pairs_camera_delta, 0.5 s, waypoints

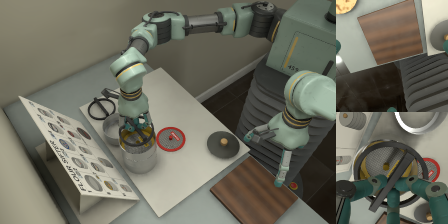R -102 43 920, 0 63 77, 78 -48 40, 10, tips 0 -16 146, 9 8 144, -8 7 144. L 285 111 761, 0 64 77, -79 -48 39, 142, tips 0 82 147, 71 -41 147, -71 -41 147. Base. Camera 1795, 1 -64 -77

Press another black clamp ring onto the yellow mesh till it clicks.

R: position x=+2 y=+13 z=+2 rotation rx=-0.3 ry=-0.1 rz=+0.1 grip=-10 thumb thumb_x=+0 thumb_y=+7 thumb_z=-4 index index_x=-4 index_y=-4 index_z=-2 middle middle_x=+4 middle_y=-5 middle_z=-3 | L: position x=+0 y=-1 z=+0 rotation rx=+0.0 ry=-0.1 rz=+0.0 | base forward=+0 left=+0 turn_left=+0.0
